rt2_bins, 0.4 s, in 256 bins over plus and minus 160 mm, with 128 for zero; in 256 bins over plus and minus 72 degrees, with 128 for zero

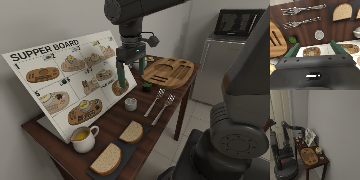R 406 12 132, 0 0 -100, 0 100 0, 110. Base. Camera 130 369 365, 50 -67 -54, -81 -59 -2

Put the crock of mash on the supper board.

0 128 126 128 128 128 128 0 132 59 128
